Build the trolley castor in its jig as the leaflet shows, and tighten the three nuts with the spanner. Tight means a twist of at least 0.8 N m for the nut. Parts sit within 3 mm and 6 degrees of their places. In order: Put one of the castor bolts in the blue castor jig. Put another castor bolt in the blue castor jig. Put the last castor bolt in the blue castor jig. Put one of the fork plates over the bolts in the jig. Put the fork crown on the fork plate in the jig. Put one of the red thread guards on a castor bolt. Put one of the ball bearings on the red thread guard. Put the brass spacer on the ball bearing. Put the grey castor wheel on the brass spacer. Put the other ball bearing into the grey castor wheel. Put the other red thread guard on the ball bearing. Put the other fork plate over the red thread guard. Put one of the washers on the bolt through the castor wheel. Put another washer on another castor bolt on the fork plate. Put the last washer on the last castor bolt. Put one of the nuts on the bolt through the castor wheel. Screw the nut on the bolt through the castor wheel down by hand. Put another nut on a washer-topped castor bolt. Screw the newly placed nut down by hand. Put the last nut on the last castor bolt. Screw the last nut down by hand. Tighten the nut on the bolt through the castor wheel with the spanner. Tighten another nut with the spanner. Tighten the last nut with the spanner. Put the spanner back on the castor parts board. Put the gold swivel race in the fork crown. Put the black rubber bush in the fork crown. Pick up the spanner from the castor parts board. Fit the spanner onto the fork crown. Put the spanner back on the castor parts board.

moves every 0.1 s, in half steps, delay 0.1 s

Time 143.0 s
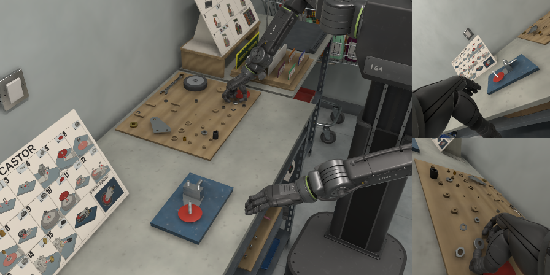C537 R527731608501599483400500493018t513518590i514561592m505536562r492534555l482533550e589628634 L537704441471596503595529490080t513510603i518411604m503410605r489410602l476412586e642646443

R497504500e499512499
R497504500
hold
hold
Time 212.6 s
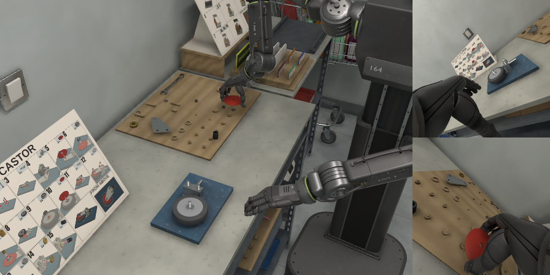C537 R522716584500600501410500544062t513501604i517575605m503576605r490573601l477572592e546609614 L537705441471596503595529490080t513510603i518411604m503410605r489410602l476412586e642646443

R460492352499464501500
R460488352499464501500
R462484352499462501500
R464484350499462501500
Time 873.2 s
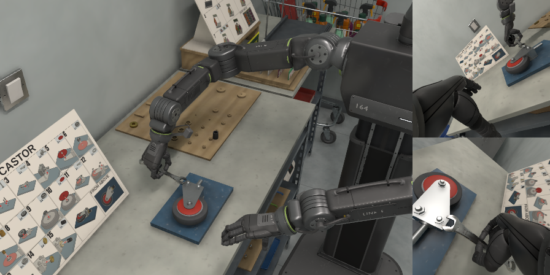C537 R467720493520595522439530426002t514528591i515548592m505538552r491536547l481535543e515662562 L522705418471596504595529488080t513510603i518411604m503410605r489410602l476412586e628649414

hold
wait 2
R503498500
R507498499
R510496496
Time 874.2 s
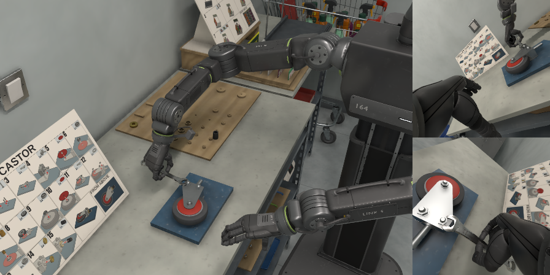C537 R469720493520596522439529426002t514528591i515548592m505538552r491536547l481535543e515662563 L522705418471596504595529488080t513510603i518411604m503410605r489410602l476412586e628649414

R514498498
R513498497
R511496498
R510496499
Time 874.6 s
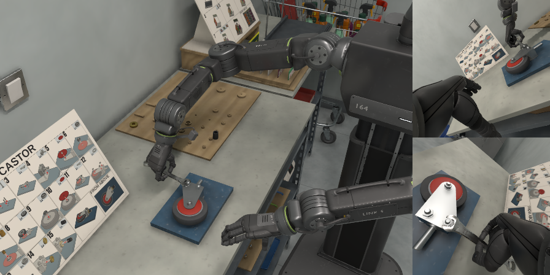C537 R471720492520596522439529426002t514528591i515548592m505538552r491536547l481535543e515661563 L522705418471596504595529488080t513510603i518411604m503410605r489410602l476412586e628649414

hold
hold
hold
R507498505500508500500
R509498508500516500500
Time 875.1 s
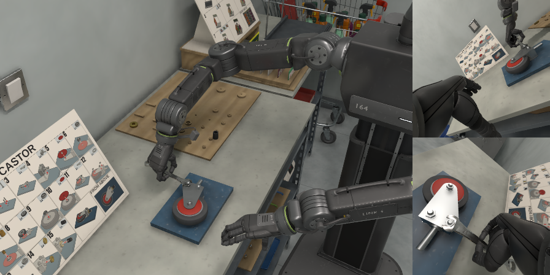C537 R471720492520596522439529426002t514528591i515548592m505538552r491536547l481535543e515661563 L522705418471596504595529488080t513510603i518411604m503410605r489410602l476412586e628649414

R512496511500520500500
R512496511500520500500
R512496511500520500500
R513498512501522501500
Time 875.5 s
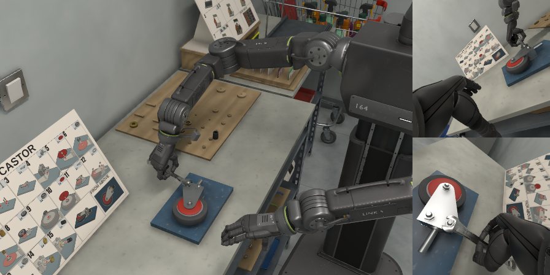C537 R473720493522596519432529433002t513528591i515548592m505538552r491536547l481535543e515659565 L522705418471596504595529488080t513510603i518411604m503410605r489410602l476412586e628649414

R513496512500522500500
R513496512500522500500
R512496511500522500500
R514498509500520500500
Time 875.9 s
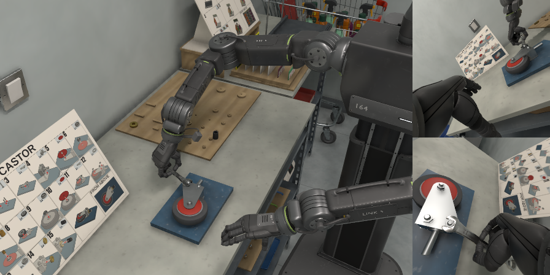C537 R474720495524596516424529443002t514528591i515548592m505538552r491536547l481535543e515655567 L522705418471596504595529488080t513510603i518411604m503410605r489410602l476412586e628649414

R512498508500514500500
hold
hold
hold
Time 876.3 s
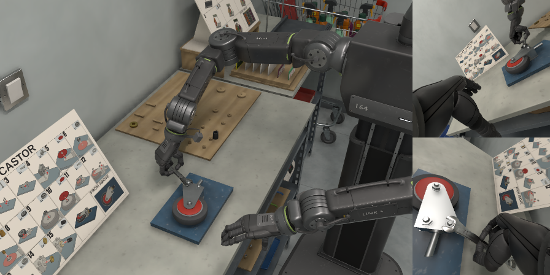C537 R475720496526596514418529450002t513528591i515548592m505538552r491536547l481535543e515653568 L522705418471596504595529488080t513510603i518411604m503410605r489410602l476412586e628649414

hold
R507498505500506500500
R509498508500512500500
R511498509501516501500
R512496508501516501500
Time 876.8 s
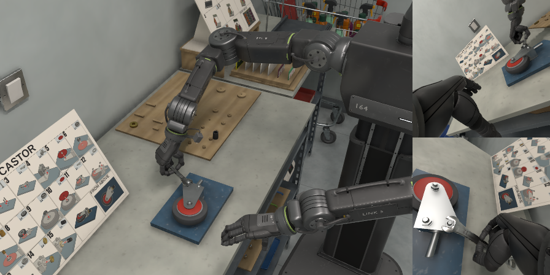C537 R476720496527596513417530453002t514528591i515548592m505538552r491536547l481535543e515652568 L522705418471596504595529488080t513510603i518411604m503410605r489410602l476412586e628649414

hold
hold
hold
hold
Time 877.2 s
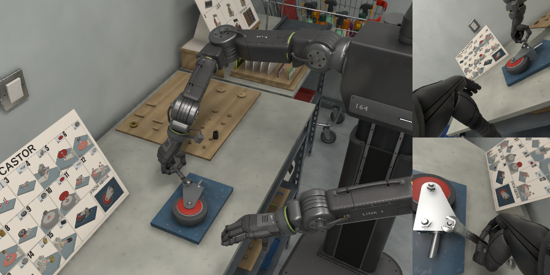C537 R477720497527596512414529459002t514528591i515549592m505538552r491536547l481535543e515651568 L522705418471596504595529488080t513510603i518411604m503410605r489410602l476412586e628649414

hold
R508498506500508500500
R512498508500516500500
R516496510500522500500
R516496510500522500500
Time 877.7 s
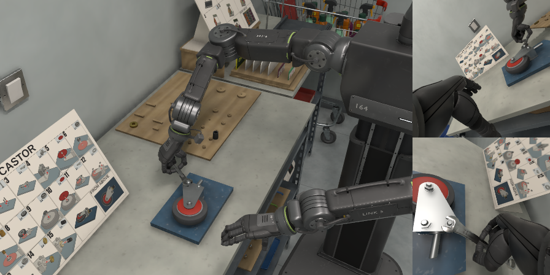C537 R478720497528596510411530464002t514529591i515549592m505538552r491536547l481535543e515650569 L522705418471596504595529488080t513510603i518411604m503410605r489410602l476412586e628649414

R512498508500516500500
hold
R505498503
hold
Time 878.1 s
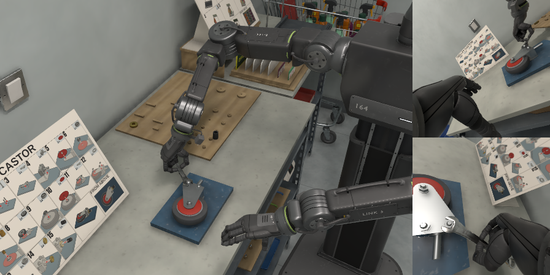C537 R479720498529596508409530472002t514529591i515549592m505538552r491536547l481535543e515648569 L522705418471596504595529488080t513510603i518411604m503410605r489410602l476412586e628649414

hold
R510498505500508500500
R514498507500516500500
R518498508500520500500t501506496i501493497
R518498508500520500500
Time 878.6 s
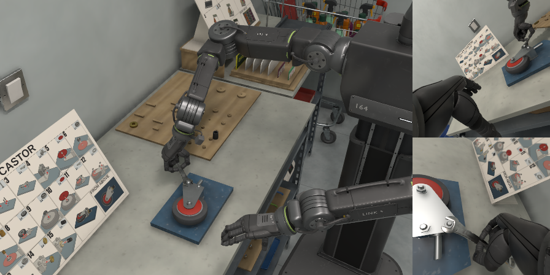C537 R480720498529595506407530478002t514529591i515549592m505538552r491536547l481535543e515647569 L522705418471596504595529488080t513510603i518411604m503410605r489410602l476412586e628649414

R514496507500514500500
hold
hold
hold
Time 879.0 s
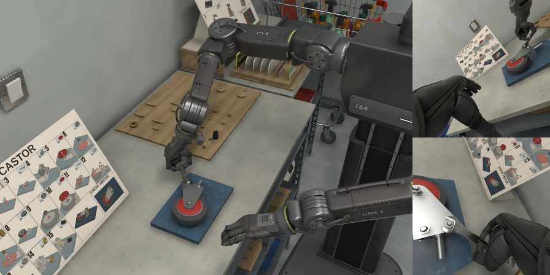C537 R481720499530595503406530485002t514529590i515549592m505538552r491536547l481535543e515645569 L522705418471596504595529488080t513510603i518411604m503410605r489410602l476412586e628649414

hold
R508498503500506500500
R510498505500510500500
R512498505500514500500t501501500
R514498507501514501500
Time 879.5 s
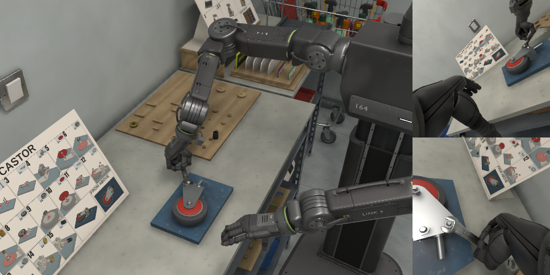C537 R481720499530595503405530487000t515533587i515547592m505538552r491536547l481535543e515645569 L522705418471596504595529488080t513510603i518411604m503410605r489410602l476412586e628649414

Ri501496497
Rt500498502i501496498
Rt500497502i501497498m500500501r500500501
Rm500500502l501499501
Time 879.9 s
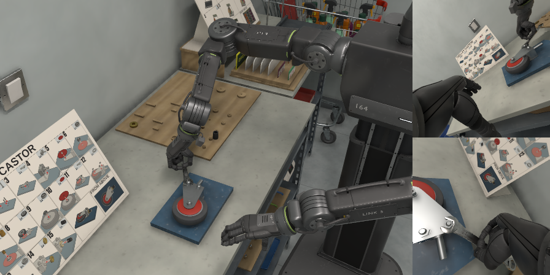C537 R482720499529596501405529494000t515534587i516547592m505538552r491536547l481535543e515645569 L522705418471596504595529488080t513510603i518411604m503410605r489410602l476412586e628649414

Rt500497502r500500502l501499502
Ri500497498m500500502r500499502
hold
Rt500499501i500496498
hold
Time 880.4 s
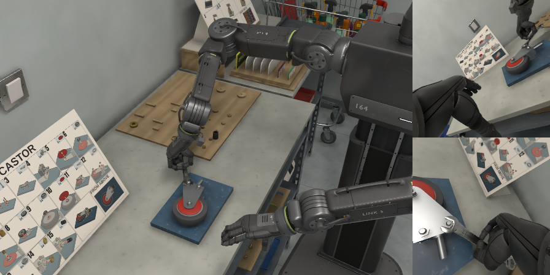C537 R482720499529596501405529494000t515532588i515548592m505538555r491535549l482534545e515645569 L522705418471596504595529488080t513510603i518411604m503410605r489410602l476412586e628649414

Rt500501500i501495497m500500499r500501499l500500499
R508498503499504501500i501494497
R514498504499512501500l500501499
R517498504500516500500m500500499r500500499
R518498505500520500500
R515498505500516500500
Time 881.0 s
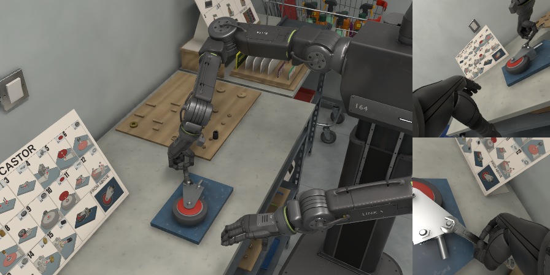C537 R483720499529596499404529499000t515533588i515548592m505538554r491536548l482535544e515645569 L522705418471596504595529488080t513510603i518411604m503410605r489410602l476412586e628649414

hold
hold
hold
hold
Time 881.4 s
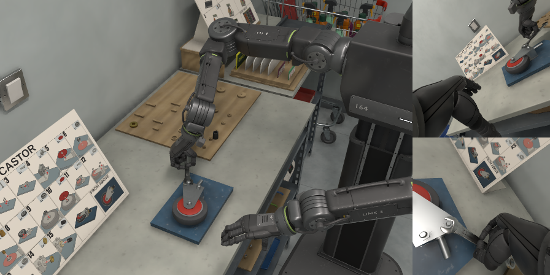C537 R485720500529596497405529506000t515533588i515548592m505537554r491536548l482535543e515645569 L522705418471596504595529488080t513510603i518411604m503410605r489410602l476412586e628649414

R508498503500504500500
R512498505500510500500
R515498505500514500500
R517498504500514500500
hold
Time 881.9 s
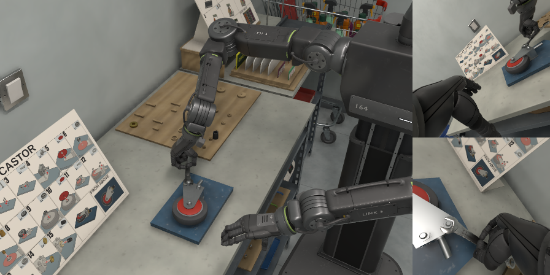C537 R485720500529596496405529511000t515533588i515548592m505537554r491536548l482535543e515645569 L522705418471596504595529488080t513510603i518411604m503410605r489410602l476412586e628649414

R510498502500504500500
Rt500500501
hold
Rm500500501
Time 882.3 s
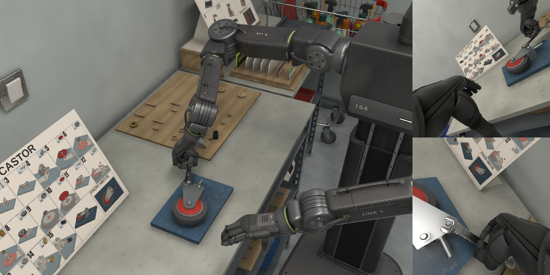C537 R486720500529596494406529515000t515533588i515548592m505537554r491536548l482535543e515646569 L522705418471596504595529488080t513510603i518411604m503410605r489410602l476412586e628649414

hold
Ri501495498r500500501
Rl501499501
Rt500499501
R508498503500500500500m500500501
R511498504500504500500r500500501l500500501
R513498502500510500500t500498501i501496498m500500502
R514498504500512500500r500499501l500500501
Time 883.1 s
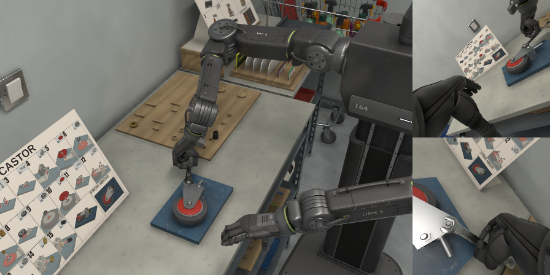C537 R486720500529596494406530515000t515533588i515548592m505537555r492535549l482534545e515646569 L522705418471596504595529488080t513510603i518411604m503410605r489410602l476412586e628649414

R514498504500514500500r500499501
Rm500499501
R510498502t500501500i500495498m500499500
Rm500500499r500500499
